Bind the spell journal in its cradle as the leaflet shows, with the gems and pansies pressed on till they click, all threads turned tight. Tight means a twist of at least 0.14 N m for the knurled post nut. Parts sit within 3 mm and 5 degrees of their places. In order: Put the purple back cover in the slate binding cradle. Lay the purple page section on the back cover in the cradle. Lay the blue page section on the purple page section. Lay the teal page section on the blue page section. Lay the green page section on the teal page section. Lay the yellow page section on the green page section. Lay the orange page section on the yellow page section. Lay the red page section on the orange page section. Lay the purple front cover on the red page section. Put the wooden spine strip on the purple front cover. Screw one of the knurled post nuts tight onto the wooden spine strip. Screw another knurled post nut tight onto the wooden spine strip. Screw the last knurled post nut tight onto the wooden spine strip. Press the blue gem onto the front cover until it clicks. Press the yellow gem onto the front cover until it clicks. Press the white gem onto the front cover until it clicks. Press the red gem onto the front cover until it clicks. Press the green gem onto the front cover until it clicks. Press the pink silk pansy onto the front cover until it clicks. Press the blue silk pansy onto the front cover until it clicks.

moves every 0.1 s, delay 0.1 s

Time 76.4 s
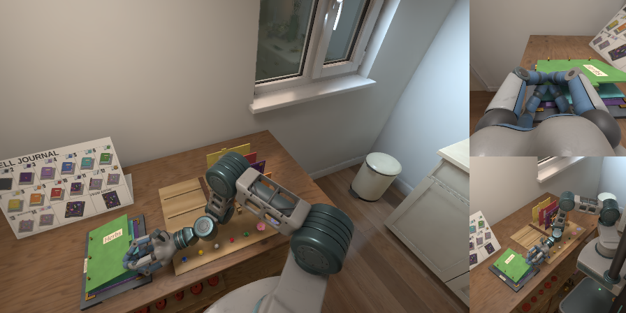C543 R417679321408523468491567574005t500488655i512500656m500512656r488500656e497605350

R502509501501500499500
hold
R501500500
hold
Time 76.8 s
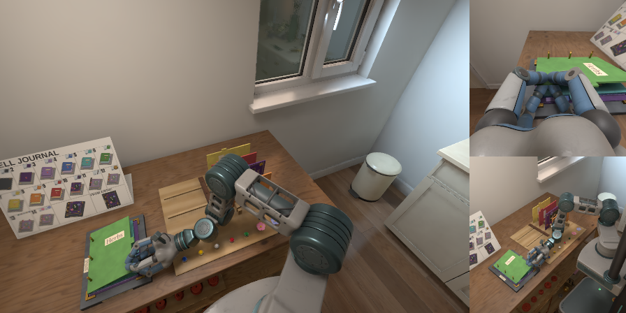C543 R418681321408524468491566574005t500488655i512500656m500512656r488500656e496607350

hold
Rt500510494i482500489m500481488r517500490
Rt500499500i500500501m500499500r501500500
Rt500498500i502500500m500502500r498500500
Rt500496500i504500500m500504500r496500500
Rt500492500i509500499m500508499r492500499
Rt500490501i510500500m500509500r491500500
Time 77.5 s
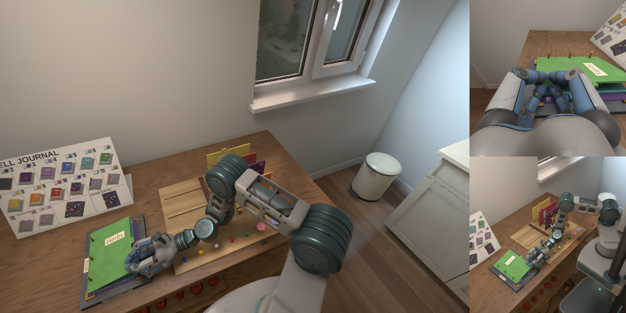C543 R418681321408524468492566574013t500484656i515500657m500516657r484500656e497607350

Rm500508501r492500501
Rt500497501i504500501m500506501r496500501
R506499503i501500501r499500501
R518496508
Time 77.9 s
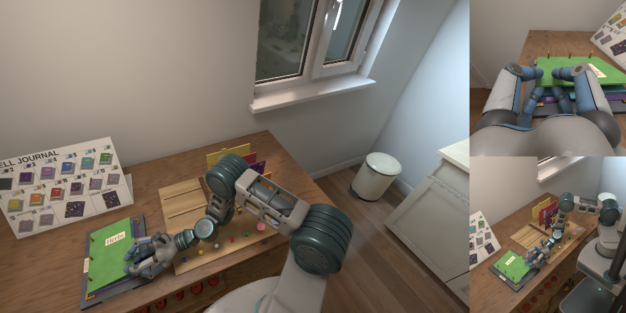C543 R418681321408524468492566574030t500476657i524500657m500524657r476500657e497607350

R526486510501500496500t500504500i496500500m500495500r504500500
R526470508504500491500i495500500m500495500r501500500
R523459506506498487500t500504500m500495500r499500500
R522458509508497486500t500502499i496500498m500496498r504500498
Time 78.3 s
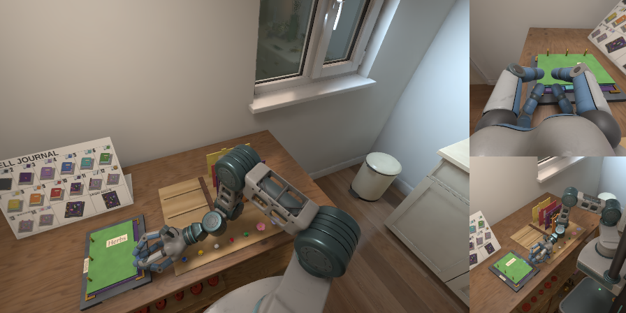C543 R426675324410530469496565576025t500479657i521500657m500523658r478500657e504596351

R521464516510494486500t500508496i486500493m500486493r516500493
R518473524512489488500t500502499i496500498m500496498r504500498
R516480532514484490500t500507497i489500495m500488495r510500495
R515486539515481492500t500511494i483500490m500483490r515500491
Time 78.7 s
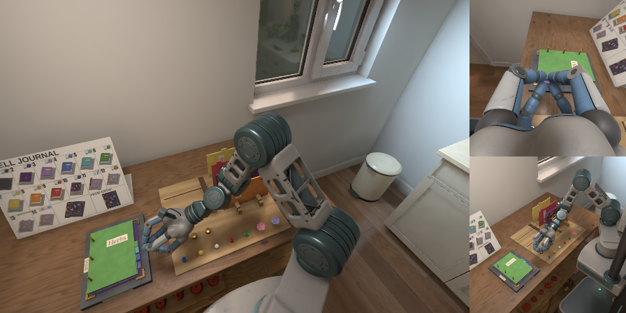C543 R435661331419549468499554584010t500485655i512500653m500514654r486500653e517570345

R514489542516480492500t500513493i481500488m500480488r518500489
R514490542516480492500t500493504i510500505m500508505r492500506
R513490541516480492500t500493503i506500503m500505503r492500504
R514490541516480493500t500495503r494500504
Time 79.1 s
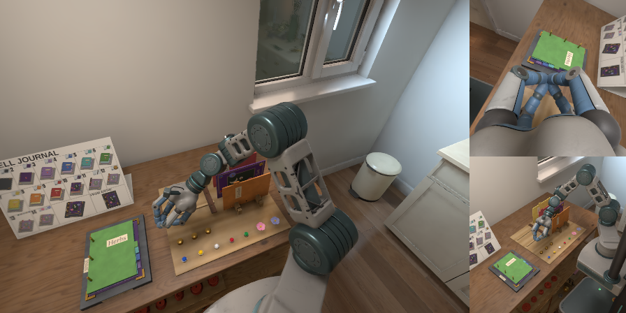C543 R443656349437567460477533592008t500486655i512500654m500513655r487500654e523566347

R514490542516479493500t500497502i506500503m500505502r495500503e497505511
R514490542517479493500r497500502e495507511
R513490541517480492500i504500502
R513489540517480492500
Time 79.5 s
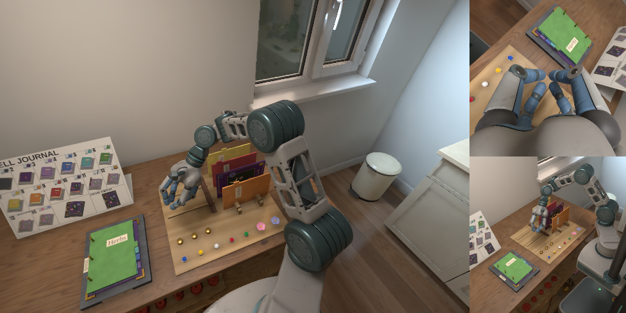C543 R449652366456581462453515587018t500481657i518500657m500518657r481500657e521567352

R513489540516480493500
R514490540516479493500
R514491540516479492500
R513490539517480492500
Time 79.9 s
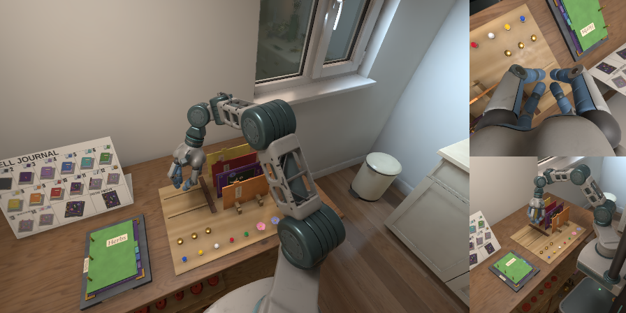C543 R455648380471591470434504575019t500481658i519500658m500519657r481500657e519569355

R513491540517480493500
R515490540516480493500e500517503
R519493540515483494500
R523496539512486495500
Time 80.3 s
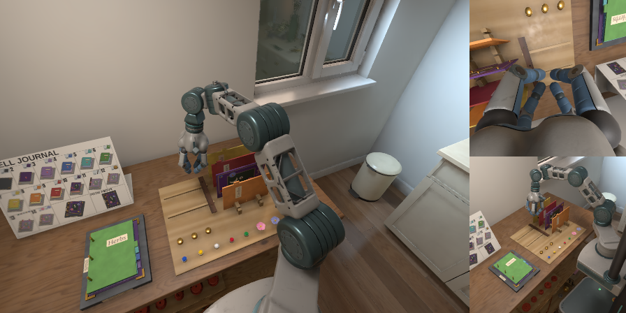C543 R463644399489599488413496550019t500481658i519500658m500519657r481500657e518575358

R530499538509490496500
R537503539506493497500
R543507539
R547509539
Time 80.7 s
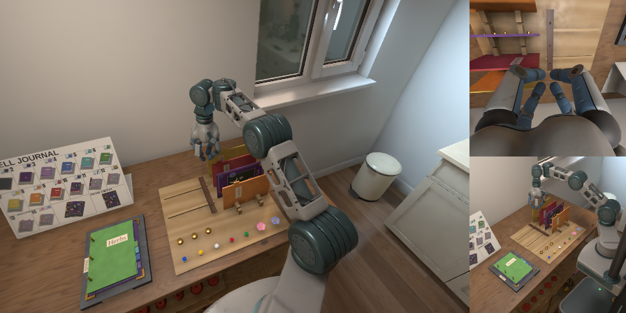C543 R474644413494600497408496538019t500481658i519500658m500519657r481500657e522582361

R547510538501500500500
R547510538
R546510537
R543509535
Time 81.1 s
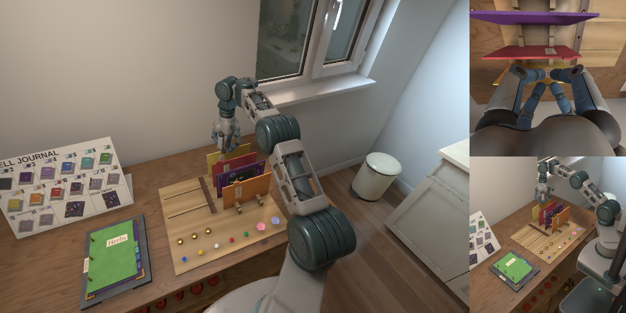C543 R493648429494600498407495537019t500481658i519500658m500519657r481500657e530586369

R536507530
R529505524
R521504518
R513502513
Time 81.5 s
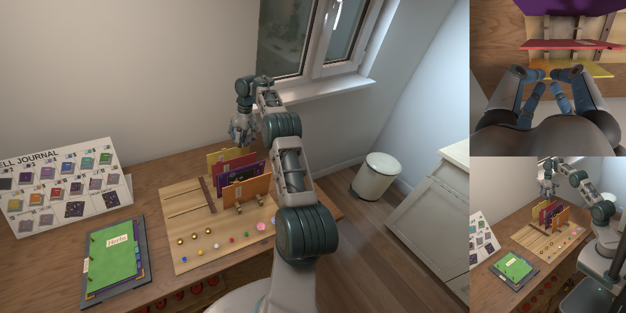C543 R509652441494600497407495537019t500481658i519500658m500519657r481500657e533588376

R507501508
hold
hold
hold
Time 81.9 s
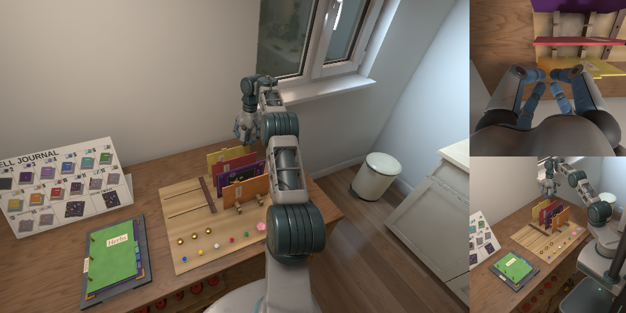C543 R513653444494600498407495537019t500481658i519500658m500519657r481500657e532589378

hold
hold
hold
R499508500
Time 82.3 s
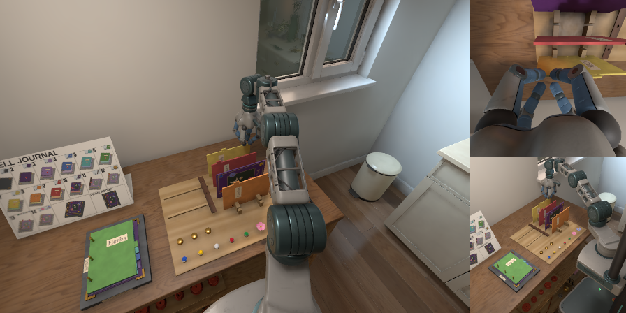C543 R513653445494600498407495537019t500481658i519500658m500519657r481500657e532589378

R499517500
R500519500
R500513500
R498506500501500500500
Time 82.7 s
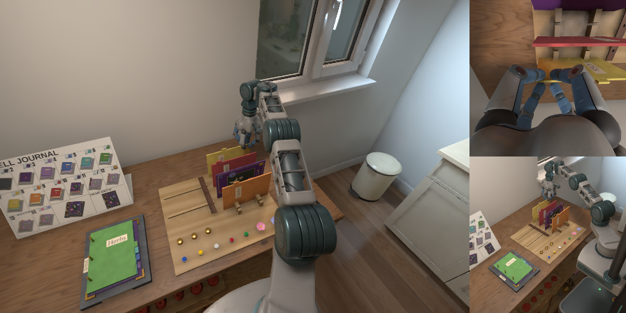C543 R513658445494600498407495537019t500481658i519500658m500519657r481500657e534595378

hold
hold
Rt500505500i495500500m500496500r505500500
R500500499
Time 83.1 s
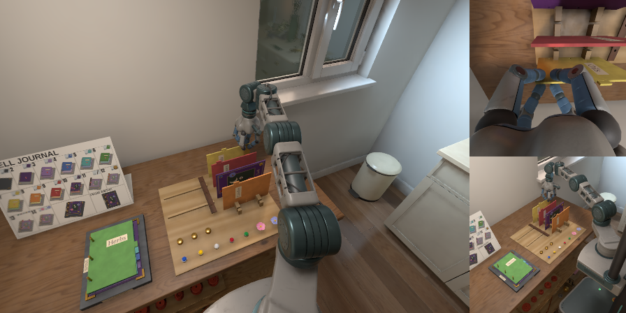C543 R513659445494600499407495537019t500481658i519500658m500519657r481500657e535597379

Rt500505500i495500500m500495500r505500500
Rt500506500i494500500m500495500r505500500
Rt500502499i498500499m500499499r502500499
Rt500510494i485500491m500485492r516500491
Rt500518487i472500480m500472481r529500480
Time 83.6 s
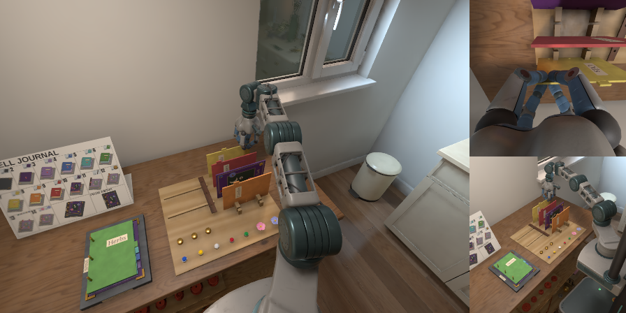C543 R513659445494600499407495537010t500486658i514500658m500515658r485500658e535597378

Rt500524483i465500473m500465473r536500472
Rt500522485i467500475m500466475r534500474
hold
Rt500521486m500468476
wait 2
R494488498
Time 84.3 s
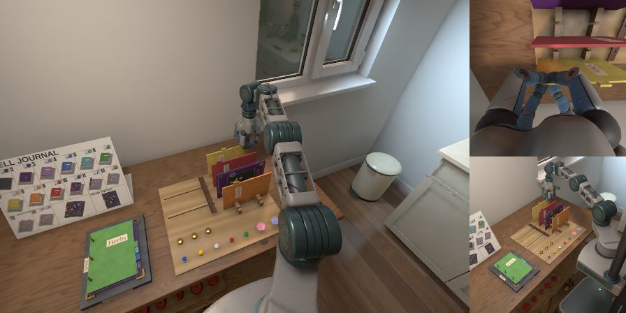C543 R513659445494600499407495537005t500489656i511500656m500512656r488500656e535597378

R487477495
R476475490
R467481486
R457488482
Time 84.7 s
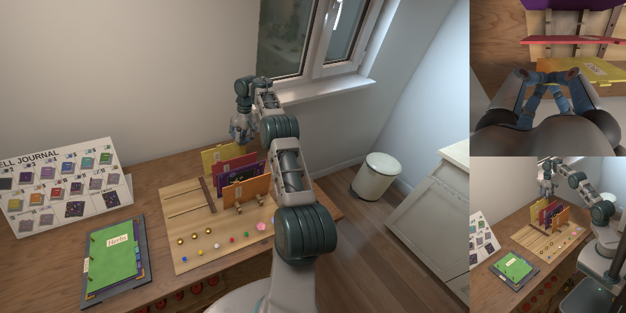C543 R506652442494600499407495537005t500489656i511500656m500513656r488500656e532591377

R448493478
R444496475
R444497475
R444497475
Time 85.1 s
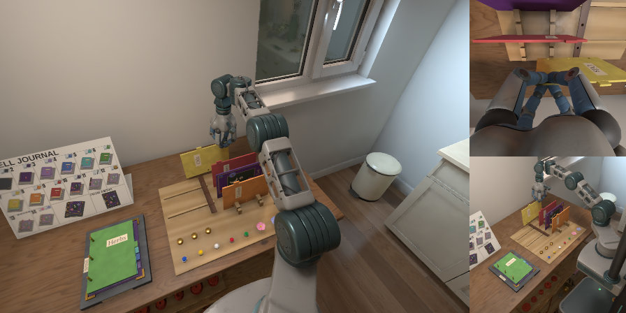C543 R485649433495600499407496537005t500489656i511500656m500513656r488500656e522588373

R445497475499501501500
R450497473497503502500
R458499470495506503500
R469501465491511504500
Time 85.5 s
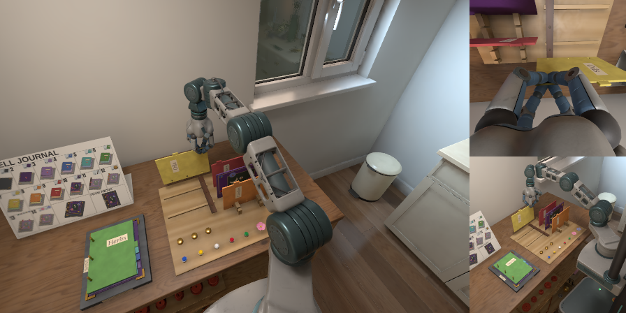C543 R461648421493600496409495542005t500489656i511500656m500512656r488500656e508582367

R479503460488515505500
R485504456485518506500
R488505454484519507500t500521487m499467475e503485493
R490505453484519508500
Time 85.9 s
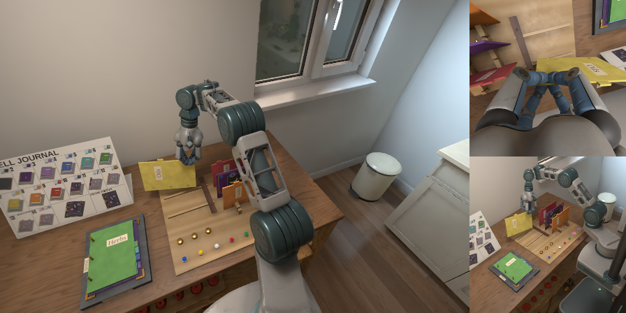C543 R454649405484597483420498560005t500489656i511500656m500513656r488500656e504574364

R491506453483519508500
R490505453483520508500
R489506454483520508500
R490505454483519508500
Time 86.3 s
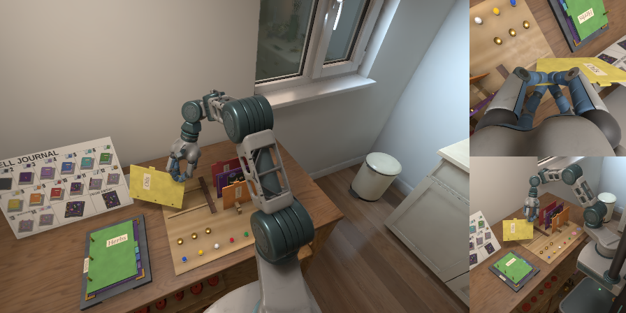C543 R448651385468589469440506580005t500489656i511500656m500512656r488500656e508568359

R491505454483519507500
R490506454483520507500
R490506454484520508500
R490505454484520508500
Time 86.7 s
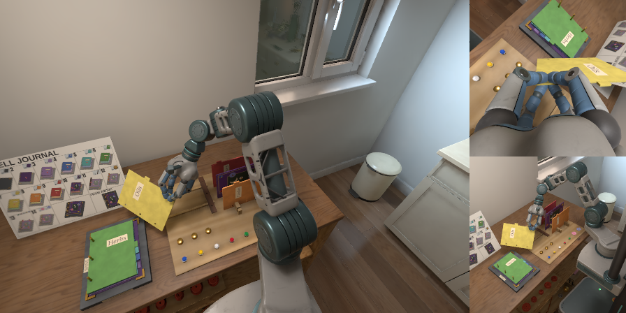C543 R443654366450577461463522590005t500489656i511500656m500512656r488500656e512563354

R490505453484519507500
R490506453484519507500
R489506453484520508500
R489506454484520508500
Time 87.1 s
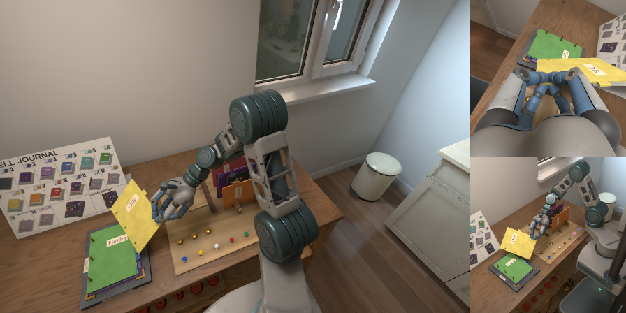C543 R438656347432562462485540591005t500489656i511500656m500512656r488500656e513560349

R488507455484518508500e489513505
R484511460486515510500e479530514
R482515467487511513500e470545520
R477520477489507514500
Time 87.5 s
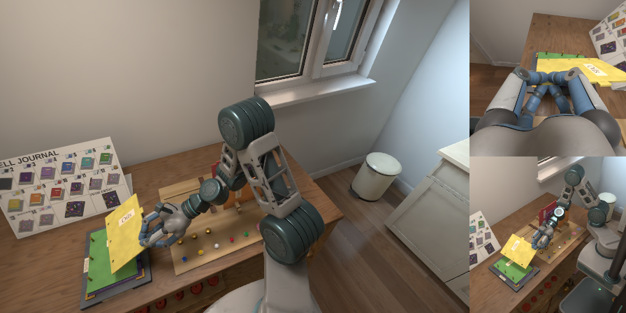C543 R431659329417546468500558582005t500489656i511500656m500512656r488500656e506565352

R476523484491504514500
R479521490494502513500
R483517493496501512500
R489512496498500509500
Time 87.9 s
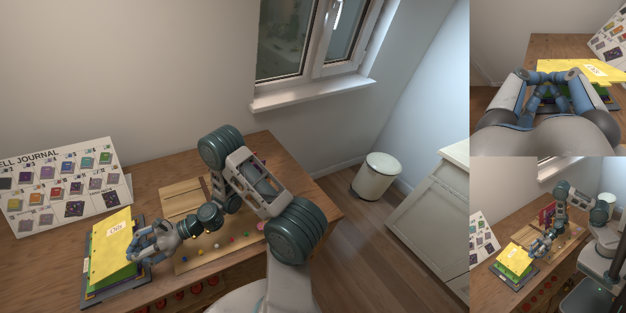C543 R422666322409527468493566575005t500488656i511500656m500512656r488500656e492590359

R494508497498500506500
R497503499
hold
Rt500520487m499467475
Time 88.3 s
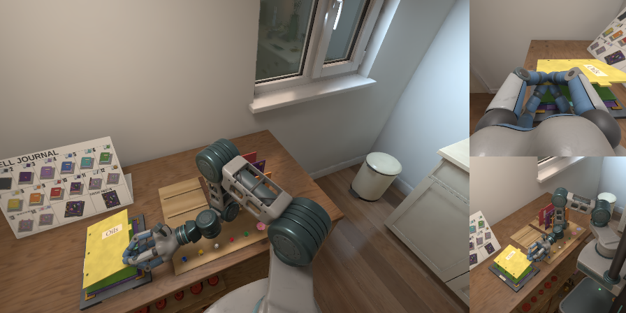C543 R420669321407519468489568573005t500488656i511500656m500512656r488500656e489601359

Rm499467475e509496490
Rm499467475
Rm499467475e508496492
R500500500m499467475
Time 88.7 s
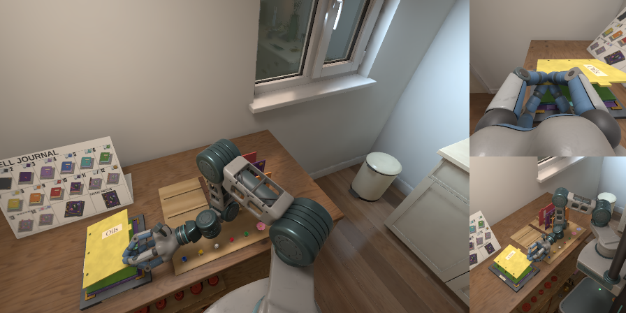C543 R420669321407520468489568573005t500488656i511500656m500512656r488500656e490601358

R498501500501500500500m499467475
R494504499m499467475
R493506498m499467474
R495506499m499467474
R499506500m499467474
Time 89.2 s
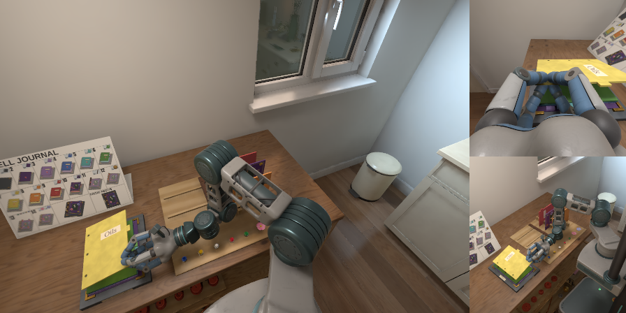C543 R418671321408520468489567573005t500488656i511500656m500512656r488500656e488602358

R500507500i468500476m499467475
R500509500501500499500m499467475
R499511499503500496500m499467475
R500512500503500495500m499467475
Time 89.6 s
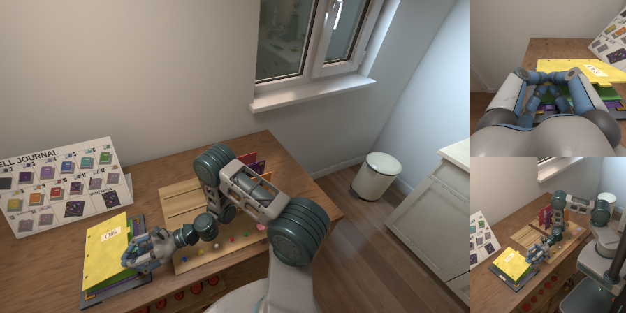C543 R417674321408521468490567574005t500488656i511500656m500512656r488500656e487604358

R501513500502500496500m498467475
R502511501m498467475
R501506501m498467475
Rm498467474e518493483
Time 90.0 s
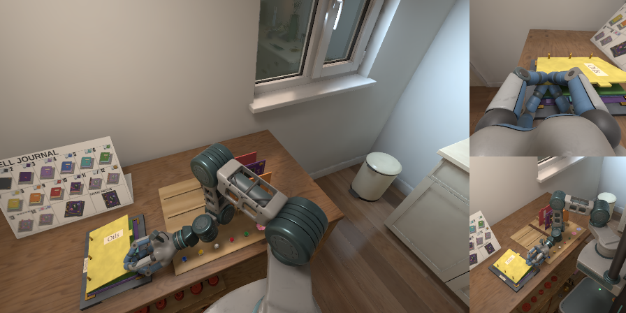C543 R418679321409526468493565575005t500488656i511500656m500512656r488500656e486605358

Rm498467474e518491483
Rm498467474e518491482
Rm498467474
Rm498467474
R500500500500500499500t500515491i475500483m499474482r526500482
Rt500505497i491500495m499490495r510500495
Rt500499500i501500500m500501500r499500500
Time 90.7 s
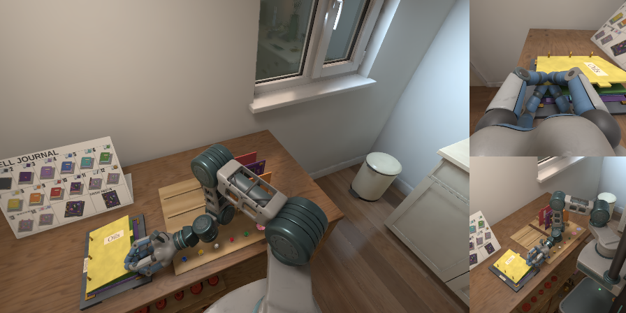C543 R418679321409527468493566575006t500488656i512500656m500513656r487500656e486605358

Rt500497500i503500500m500503500r497500500
Rt500495500i505500500m500505500r495500500
Rt500490500i510500500m500509500r491500500
Rt500490501i511500500m500510500r490500500
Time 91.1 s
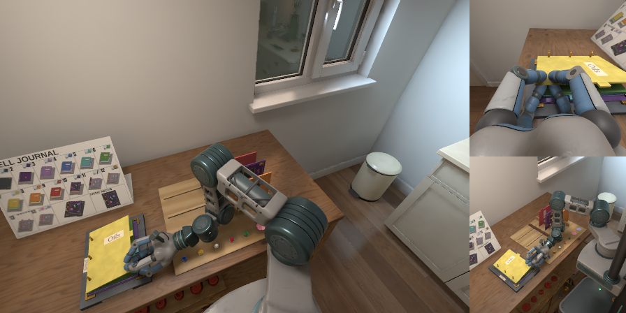C543 R418679321409527468493566575015t500484656i516500656m500517657r483500657e486605358

Rt500494501i507500501m500509500r494500500
R502500501m500506501r498500501
R512498505i500500501m500503501e516496502
R523493509501500499500t500504501i496500501m500497501
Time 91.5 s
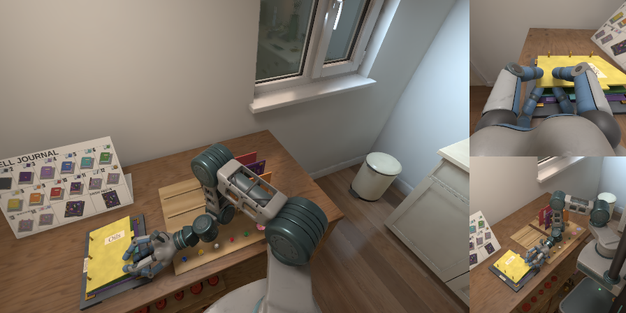C543 R420679322409527468493566575033t500476657i524500657m500527657r475500658e489604358

R528478509503500494500i495500500m500496500r499500500
R525464507505500488500t500504500m500495500
R523458506507498486500m500494500e533412475
R523461507509495486500t500502499m500499499r502500499e543418462
